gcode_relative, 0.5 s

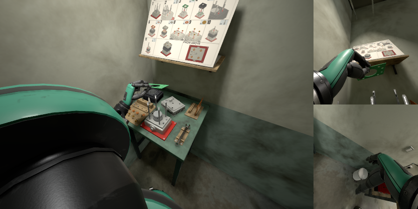R 378 -440 403, 0 0 -100, 100 0 0, 96, tips 15 -12 123, 21 106 124, 4 106 125, -13 107 122, -28 104 102. L 366 411 274, 97 -22 -8, -14 -27 -95, 0, tips 15 -41 123, 24 -50 125, 6 -51 125, -10 -43 56, -22 -42 51. Base. Head 45 39. Camera 86 60 553, 51 54 -66, 70 -71 -4

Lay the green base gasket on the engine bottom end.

T2 G91 G1 X-27.8 Y-33.6 Z-40.9 A11.0 B-11.9 C-7.3 S0.3
